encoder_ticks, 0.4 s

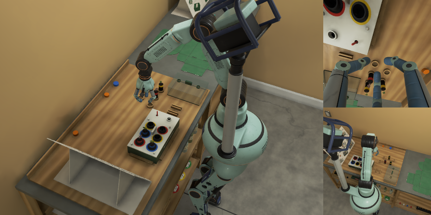R joints -12 18 116 -2 42 25, 417 86 1006, -1 -1 -100, 98 -20 0, 37, tips 0 -26 146, 23 14 146, -23 13 146. Torso joints 314. Base. Camera -213 1238 2313, 29 -63 -72, -90 -44 2
1913,2256,3365,2026,2523,2331,37,0,-26,146,23,14,146,-23,13,146,314,0,0,2048

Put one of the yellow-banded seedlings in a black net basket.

2058,2312,3284,2042,2538,2175,39,0,-27,146,24,14,146,-24,14,146,314,0,0,2048
